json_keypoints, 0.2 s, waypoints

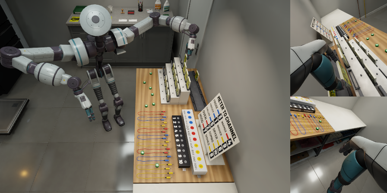R 578 -308 1097, 0 0 -100, 100 0 0, 119, tips 21 -14 152, 30 130 154, 6 130 155. L 430 748 1169, -5 -12 -99, -87 48 -1, 45, tips 21 -13 153, 21 -102 155, 9 -55 79. Base. Camera 1521 -386 2194, -58 35 -73, 51 86 1
{"right": {"points": [578.4, -307.9, 1217.3, 508.9, -307.9, 1097.2, 647.9, -308.0, 1097.3], "thumb": [21.3, -13.6, 151.9], "index": [30.0, 129.6, 153.6], "middle": [5.7, 130.3, 154.5]}, "left": {"points": [436.2, 762.0, 1288.4, 402.0, 763.8, 1169.0, 458.6, 732.4, 1169.8], "thumb": [21.4, -13.2, 153.2], "index": [21.3, -101.5, 154.6], "middle": [8.9, -55.1, 78.6]}, "base": [0.0, 0.0, 0.000]}

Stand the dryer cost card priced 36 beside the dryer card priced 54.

{"right": {"points": [578.5, -307.8, 1217.1, 509.0, -307.7, 1097.1, 648.0, -307.8, 1097.1]}, "left": {"points": [423.5, 747.7, 1285.7, 396.2, 744.5, 1166.3, 439.0, 720.1, 1167.3], "thumb": [22.6, -33.7, 151.2], "index": [23.6, -81.6, 152.6], "middle": [8.9, -54.3, 79.0]}, "base": [0.1, 0.0, 0.000]}
